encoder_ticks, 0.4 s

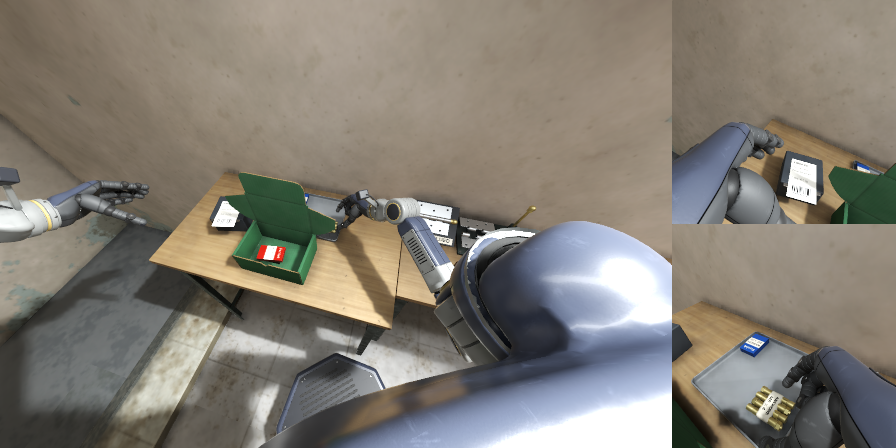R joints 86 25 -79 97 48 -54 27, 517 -245 105, 22 61 -76, 93 -36 -2, 38, tips 15 10 124, 15 83 125, 6 43 74, -10 40 66, -22 39 59. L joints 54 65 -60 72 92 -63 19, 619 229 293, 0 -74 -67, -100 0 0, 96, tips 15 12 123, 21 -106 124, 4 -106 125, -13 -107 122, -28 -104 102. Torso joints 653. Base. Camera 100 -32 686, 54 -26 -80, -43 -90 0
3030,2328,1152,3156,2592,1431,2352,38,15,10,124,15,83,125,6,43,74,-10,40,66,-22,39,59,2660,2792,1370,2865,3100,1335,2266,96,15,12,123,21,-106,124,4,-106,125,-13,-107,122,-28,-104,102,653,0,0,2048

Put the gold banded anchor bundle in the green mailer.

2868,2342,1199,2979,2605,1599,2343,39,15,10,124,15,84,125,6,43,74,-10,40,66,-21,39,59,2661,2792,1370,2867,3100,1335,2266,96,15,12,123,21,-106,124,4,-106,125,-13,-107,122,-28,-104,102,653,0,0,2048
